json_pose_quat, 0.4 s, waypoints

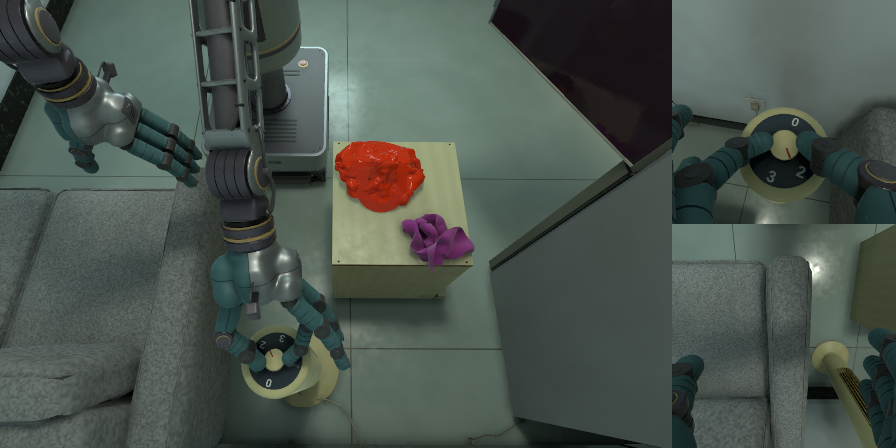R 724 -145 842, 0 0 -100, 0 100 0, 202, tips 0 -119 232, 37 116 235, 0 116 235, -37 116 235. L 1134 189 835, 71 10 -70, 16 -99 2, 28, tips 0 30 231, 37 -124 232, 0 -26 233, -37 -125 232. Camera 1173 301 1550, -39 0 -92, 0 100 1
{"right": {"position": [0.724, -0.145, 0.842], "rotation": [0.001, 0.000, -1.000, 0.000], "gripper": 0.202, "thumb": [0.000, -0.119, 0.232], "index": [0.037, 0.116, 0.235], "middle": [0.000, 0.116, 0.235], "ring": [-0.037, 0.116, 0.235]}, "left": {"position": [1.134, 0.189, 0.835], "rotation": [0.020, -0.918, -0.080, -0.388], "gripper": 0.028, "thumb": [0.000, 0.030, 0.231], "index": [0.037, -0.124, 0.232], "middle": [0.000, -0.026, 0.233], "ring": [-0.037, -0.125, 0.232]}}

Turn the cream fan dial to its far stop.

{"right": {"position": [0.724, -0.146, 0.842], "rotation": [0.000, 0.000, -1.000, 0.001]}, "left": {"position": [1.133, 0.186, 0.834], "rotation": [0.095, -0.885, -0.218, -0.400], "gripper": 0.013, "thumb": [0.000, 0.026, 0.230], "index": [0.037, -0.125, 0.232], "middle": [0.000, -0.021, 0.232]}}
